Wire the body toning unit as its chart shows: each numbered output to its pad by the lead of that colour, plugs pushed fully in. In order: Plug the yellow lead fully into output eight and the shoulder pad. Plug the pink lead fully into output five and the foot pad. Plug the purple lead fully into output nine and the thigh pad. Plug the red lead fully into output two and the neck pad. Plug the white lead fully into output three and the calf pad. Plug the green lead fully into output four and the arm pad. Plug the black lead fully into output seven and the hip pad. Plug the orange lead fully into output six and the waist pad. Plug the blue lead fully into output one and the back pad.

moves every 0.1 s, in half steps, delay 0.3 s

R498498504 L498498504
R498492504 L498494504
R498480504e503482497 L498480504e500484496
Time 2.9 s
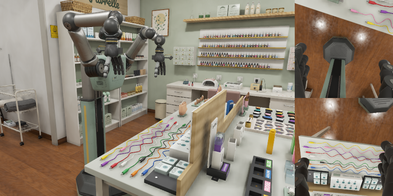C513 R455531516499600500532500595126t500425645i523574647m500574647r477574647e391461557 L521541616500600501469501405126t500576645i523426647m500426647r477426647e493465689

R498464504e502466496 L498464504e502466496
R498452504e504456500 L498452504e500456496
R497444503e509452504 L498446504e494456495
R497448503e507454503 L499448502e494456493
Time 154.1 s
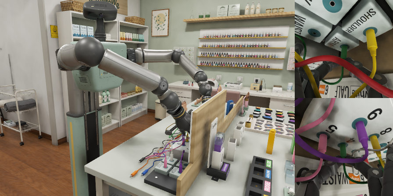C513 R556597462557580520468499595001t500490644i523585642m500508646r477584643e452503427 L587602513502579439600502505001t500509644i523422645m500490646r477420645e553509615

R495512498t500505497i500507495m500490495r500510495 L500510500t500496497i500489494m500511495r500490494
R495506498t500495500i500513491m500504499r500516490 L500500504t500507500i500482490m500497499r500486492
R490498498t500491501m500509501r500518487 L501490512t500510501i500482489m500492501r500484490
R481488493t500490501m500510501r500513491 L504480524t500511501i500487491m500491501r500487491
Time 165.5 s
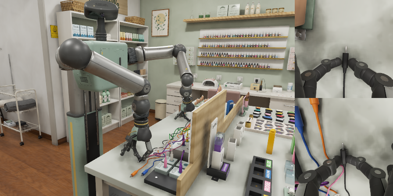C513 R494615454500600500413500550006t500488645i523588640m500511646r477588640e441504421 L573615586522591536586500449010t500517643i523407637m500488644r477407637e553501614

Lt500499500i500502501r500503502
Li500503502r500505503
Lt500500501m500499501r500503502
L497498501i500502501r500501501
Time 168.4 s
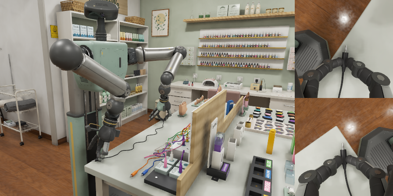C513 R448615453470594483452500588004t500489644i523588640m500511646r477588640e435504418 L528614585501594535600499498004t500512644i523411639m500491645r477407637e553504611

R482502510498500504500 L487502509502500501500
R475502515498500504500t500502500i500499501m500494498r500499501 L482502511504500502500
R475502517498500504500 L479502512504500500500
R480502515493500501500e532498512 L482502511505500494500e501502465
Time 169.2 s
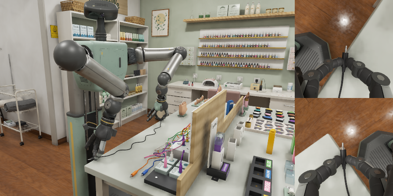C513 R443615456468592478452504588004t500488645i523587641m500510646r477587641e443504422 L523614587505592538600496498003t500512644i523413640m500492645r477411640e554504603

R499520506475506515500e599518583 L496520500525494485500e471516377
R500520504477506520500e586520581 L496518498529494489500e468518388
R500520504484506526500e569520575 L496518498530492496500e465518407
R500518504487508529500e556520570 L498518499532492502500e465520418
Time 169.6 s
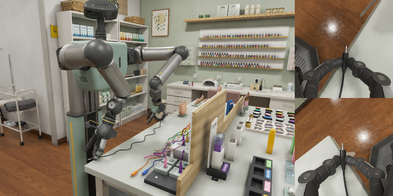C513 R443616456464584459453521586006t500486645i523587641m500510645r477587641e466504437 L523615587520584550598479497006t500514644i523413640m500491645r477411640e550504575

R498518504488510530500e547528566 L498518499531492503500e461524427
R499518502489508528500 L497518501530492503500
R499518502491508524500 L499518502527490504500
R497516503494506517500e509544519 L498516504520492505500e492546488
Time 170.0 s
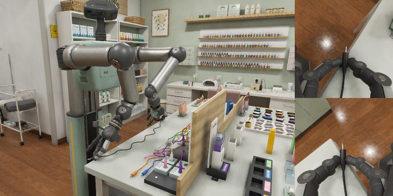C513 R444616456447569450453526585007t500485645i523587641m500510646r477587641e480508454 L523616586521569570597474497007t500515644i523413640m500490646r477411640e541507555

Le500528500
R495514502
hold
hold
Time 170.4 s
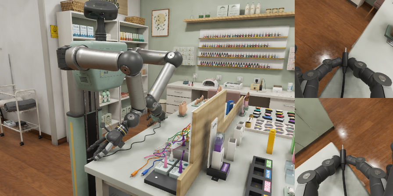C513 R444617456436555447453526584007t500485645i523587641m500510646r477587641e483514460 L523616586517555582597474497008t500516645i523413640m500490646r477411640e537514550

Rt500513495i500501499m500485493r500501499 Lt500487496i500499499m500515494r500494496
Rt500518492m500478489 Lt500482493m500522489
R497502501t500519491i500499500m500477488r500499500 L500502504i500501500m500523488r500495497
R500486500t500519491m500477487e500476496 L504486502t500481492i500501501m500523487
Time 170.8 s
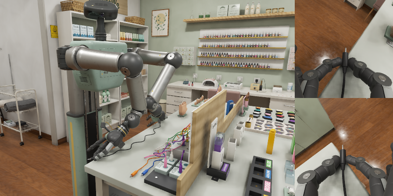C513 R444617456435555447453527584007t500485645i523587641m500510646r477587641e483514460 L523616586517555582596474497008t500516645i523413640m500490646r477411640e537514549

R514462493t500520491i500498501m500476487r500498501e499446497 L515462491497500503500t500481492i500502501m500524487e505448502
R539440483506500496500t500520491m500474486e495418498 L531440477493500501500t500481491i500503502m500526485r500502501e497416501
R551440479510500487500i500498501m500473485r500498501e484402491 L533440458486500502500t500485493i500506503m500521489r500504503e493402506
R557452482515500476500t500521490m500472484e469402477 L526450444474500504500t500488495i500506503m500516492r500506504e499406522
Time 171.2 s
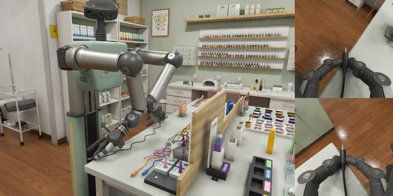C513 R445615456435556448453525585005t500486645i523586641m500510646r477586641e483509459 L524614586516555582597475497006t500514645i523413640m500491646r477407637e538509550

R559462485519498469500i500497502m500471482r500497502 L520460437466500502500i500506503r500506504
R559466485519498467500t500522489m500470482 L518464438464502501500r500503502
R559468487517498468500t500523489i500497502m500469481r500497502e440444448 L518468438464502501500m500517492r500502501
R559468487517498468500t500524488m500468480e436454449 L517468439463500503500
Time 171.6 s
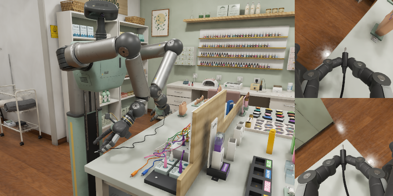C513 R457603452443568453456523587005t500487645i523584642m500510646r477584642e476488454 L530603575516567572597477501006t500514645i523419643m500490646r477411640e538488555

R558466485517498468500t500524487i500497501m500467479r500497501 L518466438463500503500e515460568
R555468486519498469500t500525487m500466478 L517466439464502501500r500502501
R557468486519498467500i500497501m500465477r500498501e424480445 L519468440464502501500
R557468486518498466500e422500440 L516468441464500501500r500503501
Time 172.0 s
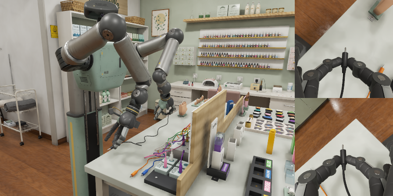C513 R470597448463585463460521589005t500487645i523582643m500510646r477582644e462476443 L534596561515585551598479506006t500514645i523421645m500490646r477414642e540477568

R556468484517498468500e421512442 L515468439464500501500
R556468484517498468500r500498501e423520447 L517468439463502503500r500503501e519508570
R557470486517498468500e426530451 L518468442463502503500r500504502e523520570
R559470487519498469500e429536454 L520470443464500501500r500505502
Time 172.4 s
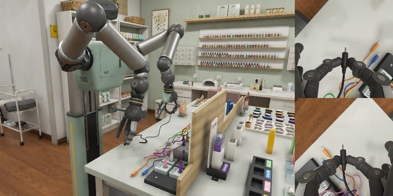C513 R484590445485596475464518592005t500487645i523579644m500510646r477580644e444474431 L538589547514595527598483511006t500514645i523422645m500490646r477417643e542470582

R559472485519498467500e434542461 L517470439464500501500
R560474484518498466500e442538469 L516470437462502502500
R563476483518498466500 L517472433462502502500t500488496
R569476483518498466500 L520474432464500501500
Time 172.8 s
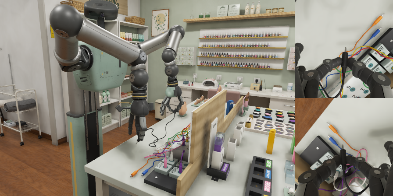C513 R497584442509599489466513593005t500487645i523579644m500510646r477578645e429481421 L542583533512599500598488514006t500514645i523422645m500490646r477421645e545473595

R576482482519498467500 L520478428464500501500t500486494m500521489
R584488479519498469500 L522484422463502503500t500488495i500501501m500517491
R589496479517498468500 L523490416464502501500t500487494m500519490
R592502481516498470500e521534497 L526498411466502502500t500484493m500523488e515538487
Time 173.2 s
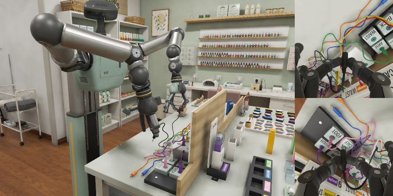C513 R513579438533594502468509594005t500487645i523579644m500510646r477578645e420488417 L546577516511596473599493515006t500514645i523422645m500490646r477423645e547477603

R575522486513498475500e529534498 L521512415471502502500t500482491m500526485e514542478
R547546493507500484500 L517528429475500502500t500480490m500529482e515550472
R521562498503500493500 L510544454482500501500t500477489m500532480e513550477
R505564502 L501556483t500476487m500535476
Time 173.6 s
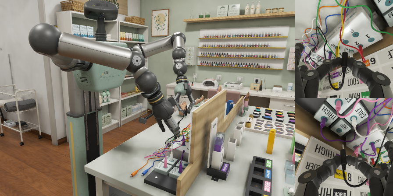C513 R531578434551585513468504595005t500487645i523579644m500510646r477578645e422494416 L551575499509587452599498515006t500514645i523422645m500490646r477423645e550483603

R498560505 L496558500m500535477
R496552505 L496554505t500482491i500501500m500528484r500501501
R498536504 L498536504t500488495i500502500m500520490r500503501
R499516502 L499516502m500516493r500502501
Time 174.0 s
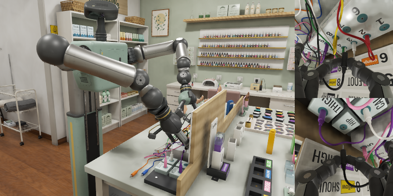C513 R538592433556581517468503595005t500487645i523579644m500510646r477578645e427503416 L554586488508581442599501515005t500513644i523422646m500490645r477423645e553495597

Lt500488495r500501500
L497498503i500499500r500498499
hold
hold
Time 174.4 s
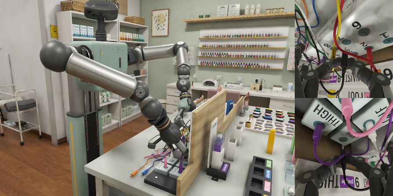C513 R538599433556581517468503595005t500487645i523579644m500510646r477578645e428506416 L554592488508581442599501515006t500514645i523425646m500490646r477425646e553498597

R499508502503500499500 L501508503499500502500
R500516500504500500500 L505516502498500504500
R502518501504500500500 L504516500
R505512504 L502510496
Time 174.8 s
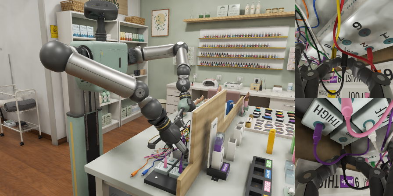C513 R537599433557581517468503595005t500487645i523579644m500510646r477578645e428506416 L553592488508581441599501515006t500514645i523423646m500490646r477423645e553498597

R505508504 L500508496
R505506504 L501506494
R503504503
R501502503 L498502499
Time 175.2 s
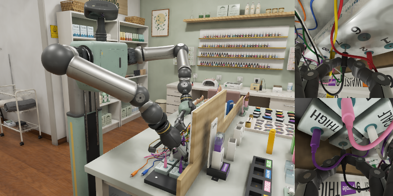C513 R538602433557580519468500595005t500487645i523579644m500510646r477578645e430508416 L554596487507581441599503515006t500514645i523423646m500490646r477423645e553501596

R499504502 L499504502
R497508501 L498508504
R497512501 L499510506t500487495i500499499m500519491
R496514498 L502512505t500484493m500522488r500499500
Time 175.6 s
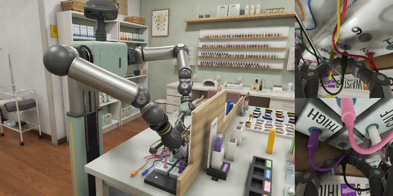C513 R539603433557580519468500595005t500487645i523579644m500510646r477578645e430509416 L554597486507580441599503515006t500514645i523423646m500490646r477423645e553502595

L500512504t500482492m500526486
Lt500479490m500529483
Lt500477488m500532480
R497506501 Lt500475486m500535477
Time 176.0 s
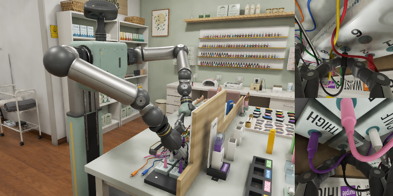C513 R539605433557580519468500595005t500487645i523579644m500510646r477579645e430510416 L555598487507580441599502515006t500513645i523423645m500490646r477422645e554503595

Rt500525486m500466478 Lt500476487m500534478
Rt500519490i500505498m500474485r500505497 Lt500482491i500493497m500526485r500494497
R499502502t500506497i500513493m500491496r500514492 L499502502t500494497i500486493m500509495r500484491
R499494502t500497500i500518489m500504501r500514492 L499494502t500503500i500482489m500496500r500481489e499492497
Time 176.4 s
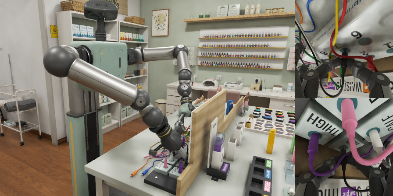C513 R539605433557580519468500595005t500487645i523579644m500510646r477579645e430510416 L555598487507580441599503515005t500513644i523422645m500490646r477422645e554503595

R498484504t500495500i500517488m500505501r500519487 L499484502t500505501m500495501r500483489e498484499
R498476504i500515489m500505501r500518486 L497474501i500488491m500495501r500489491
R498472504t500496500i500508493m500504500r500516486 L497472503t500504501i500491493m500496501r500494494
R498482504500500500500t500499500i500504497m500502500r500511489e509490504 L498484505t500501500
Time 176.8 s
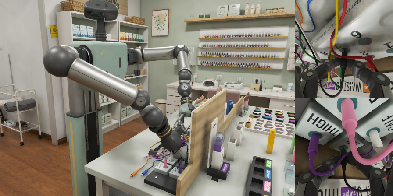C513 R539604433556580519468500595009t500485645i523592637m500512646r477590639e430509416 L555598487507581441599503515009t500514644i523408637m500487646r477406637e553501595

Rm500501500r500506494e508490502 L498494504r500496496
Rm500499500r500501500 Lr500496496
Rt500501500r500497503 L500498500t500498500m500501500
Rt500504500m500495500 L499502502t500495500m500505500
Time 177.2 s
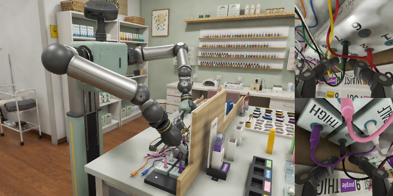C513 R539600433557580519468500595016t500482645i523603629m500516646r477606626e429507416 L554594487507580441599502515016t500518645i523399630m500484647r477402633e553499596

hold
Rt500504500m500495500 Lt500495500m500505500r500495496
Rt500504500m500495500 Lt500495500m500505500
Rt500504500m500495500 Lt500495500m500505500
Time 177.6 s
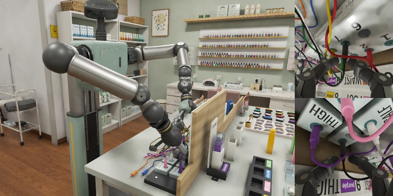C513 R539601433557580519468500595014t500483645i523603629m500515647r477604627e430507416 L555594487507581441599503515014t500516645i523398629m500484647r477402633e553499596

Rt500504500m500495500 Lt500495500m500505500
Rt500501500m500499499 Lt500496498m500507497
Rt500507497i500498501m500489495r500498502 Lt500489495i500504503m500517492r500502501
Rt500513494i500495504m500479489r500495504 Lt500483492i500506505m500526486r500505504
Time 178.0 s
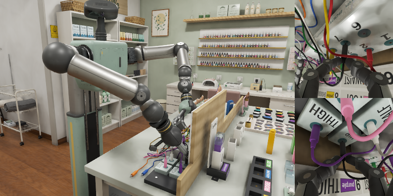C513 R539600433557580519468500595004t500488645i523603629m500509647r477603629e430507416 L555594487507580441599503515004t500511645i523398629m500490647r477399631e553499596

R499500502t500517492i500494505m500474486r500494505 L499500502t500482491i500506505m500527485r500508506
R497506501i500494505r500494505 L498506504i500506505r500506505
R496514500i500494505r500494505 L499514506i500506505r500504503
R494522499i500494505r500494505 L501522507i500507505
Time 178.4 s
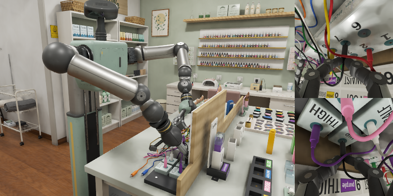C513 R539601433557580519468500595001t500489645i523600631m500508646r477600632e430507416 L555594487507580441599503515001t500509645i523402632m500491647r477404635e553499596

R494526499i500493505r500493505 L502528505i500507504r500501501
R493532497i500493504 L501532507i500507504
R493536497 L501536507i500507504r500502501
Ri500495503r500496502 L499530506i500507504
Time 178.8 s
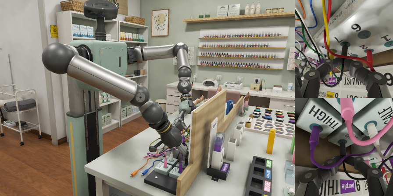C513 R538601433558579519468500595000t500489644i523594637m500508646r477594637e430508416 L554595487507580440599502515000t500509644i523409638m500491647r477409639e553500596

Ri500493504r500496502 L498528508504500502500i500507504
Ri500493504r500495503 Li500506503
Ri500495502r500495503
hold
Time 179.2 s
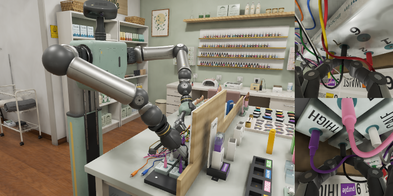C513 R538603433558579519468501595001t500489644i523587641m500508646r477589640e430509416 L555596487507579439599502515000t500508644i523416642m500490647r477414642e554501596

Ri500497501
hold
R492522498t500514493i500499500m500478488r500501499 L497524507t500486493i500499499m500524487r500497498
R496514500t500505497i500510495m500490495r500509494 L498514505t500496497i500489494m500512494r500489492
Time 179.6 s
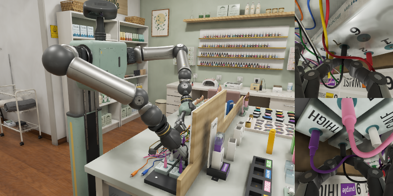C513 R539603433558579519468500595001t500489644i523580644m500508646r477583643e430509416 L555596487507579439599503515000t500508644i523421645m500490647r477416643e554502596

R494504499t500495500i500517490m500504500r500516489 L498506505t500507500i500483490m500498499r500483487
R487496499t500492501i500517489m500510501r500516488 L497496512t500510501i500481488m500492500r500484488
R481484493t500491501i500513491m500511501r500512490 L499486522t500511501i500485489m500491501r500488491
R476468489i500510492m500510501 L502472529m500492501
R478458486t500497500i500506495m500504500r500504497 L508466535t500504500i500495496m500497500
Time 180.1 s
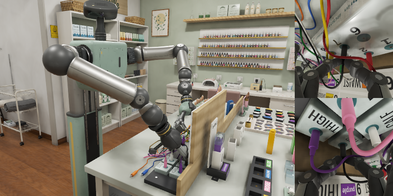C513 R538603433557580519468500595004t500487644i523591638m500510646r477593637e429508416 L555596488506580440599503515005t500511644i523410639m500489646r477409638e554501597

R483456479m500499500r500501500 L519468535t500501500r500496496
R488454473i500502498m500498500r500501500 L531468538m500501500r500497497e494478532
R490448465i500504497e485474500 L538468546503504499500m500501500
R478450470496494505500 L531472558510510498500r500496496
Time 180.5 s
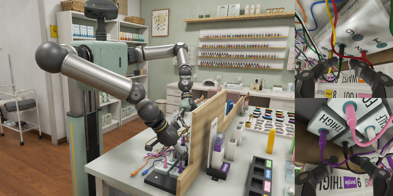C513 R534597429557580519468500595021t500480645i523601631m500519647r477603629e423505415 L556591494507580441599503515021t500520645i523398630m500481647r477400632e553497605

R460462486491484511500i500502498 L516482571518518495500r500496496
R447476500488478517500 L507490580522524495500
R442490506485476519500 L505494579523526493500e493490525
R443496509485476519500e503482503 L505496579525526494500
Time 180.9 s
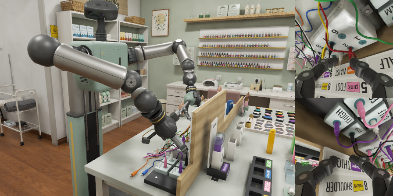C513 R531588423555581519467501594019t500481645i523602630m500518647r477603629e419500415 L563585502505582443599502511020t500520645i523398629m500482646r477401632e552493612

R444496512485474519500e503484503 L504498579525524494500
R442496511485474519500e506480505 L503496576525524494500e495492515
R441496513484474521500e509480504 L503496580525526494500e496504518
R443496514484476521500e510490502 L503496580525526494500e497502512
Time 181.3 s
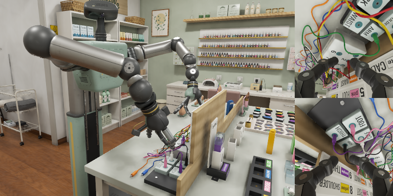C513 R518584424539590519448505585019t500481645i523603629m500518647r477603629e417494415 L565584522499591459599497490020t500520645i523398629m500482646r477401632e549487620

R443496514484474521500e510492502 L503496580525526494500e497496507
R444500512485474519500e511486505 L502498578525524494500
R443506509485474519500 L503502576525524494500e498498504
R444516512485476519500 L501516571524524496500e504512502
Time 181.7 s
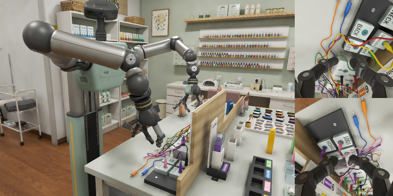C513 R505584426522597513432505573019t500481645i523603629m500518647r477603629e417491416 L565583540497597477595495470020t500520645i523398629m500482646r477401632e548487625

R448532512485478518500 L499534564521520497500e505514498
R458548509489482515500 L501550547515514496500e507516490
R473556505493490510500 L501558527508508497500
R488558503496496505500 L499560511503504497500
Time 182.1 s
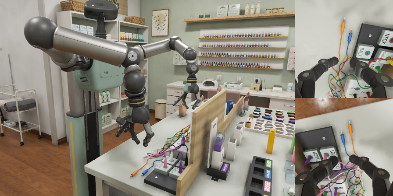C513 R492586428506600505419502558019t500481645i523603629m500518647r477603629e419488417 L566586556498600494588499453020t500520645i523398629m500482646r477401632e547488626

R496560500e516546494 L497558501e513538486
R499556502 L497554501500500500500e511544490
R497548501 L497548501
R499532502 L497532501
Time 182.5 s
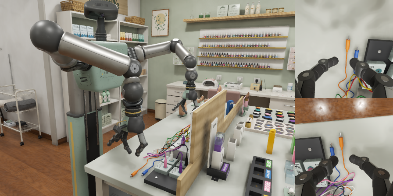C513 R487599429499600500415500552019t500481645i523603629m500518647r477603629e423494416 L566598561500600500585500448020t500520645i523398629m500482646r477401632e549494625

R499516502 L497514501
R497502501 L497502501
hold
hold
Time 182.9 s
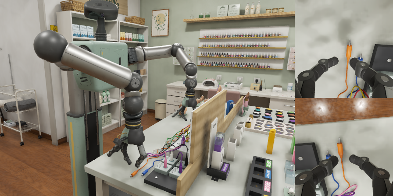C513 R488608429499600500415500552019t500481645i523603629m500518647r477603629e425499416 L566607561500600500585500448020t500520645i523398629m500482646r477401632e550499624

R498512499 L503510499
R498524499 L507524499
R498528499 L504528500
R500524500e507524499 L502522501
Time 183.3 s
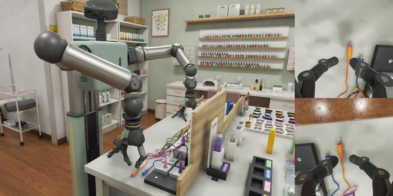C513 R487608429500600500415500552019t500481645i523603629m500518647r477603629e425499416 L566608561500600500585500448020t500520645i523398629m500482646r477401632e551500623

R498518499e499526497 L499518502
R497516501e501524498 L499514502
Re503514499 L497508501
R499502502
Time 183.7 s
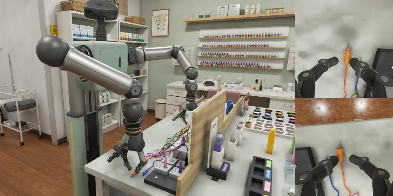C513 R488614429499600500415500552019t500481645i523603629m500518647r477603629e425504415 L567613561500600500585500448020t500520645i523398629m500482646r477401632e551503622

hold
hold
R499500502 L497500501t500499500
R499498502t500501500m500499500 L497498501m500501500r500497497
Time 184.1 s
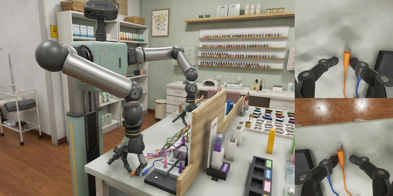C513 R487615428500600500415500552019t500481645i523603629m500517647r477603629e425506415 L567615561500600500585500448020t500520645i523398629m500482646r477401632e551503622

Rt500504500m500495500 Lt500495500m500504500
R497496501 L499498502
Rt500504500m500495500 Lm500504500
R497498501t500504500m500496500 Lt500495500m500505500
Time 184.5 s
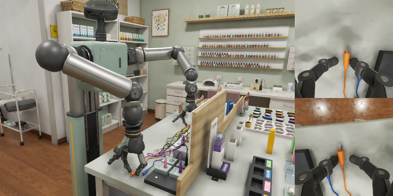C513 R488615428500600500415500552018t500481645i523603629m500517647r477603629e425505415 L567615561500600500585500448019t500519645i523398629m500483646r477401632e551503622

Rt500501500m500498499 Lt500498499i500501501m500504499r500497497
Rt500504499i500496504m500493498r500497502 Lt500496499i500505504m500506498r500499500
Ri500494505r500495505 Li500506505m500506498r500502501
Ri500494505r500494505 Lt500496499i500506505r500503502
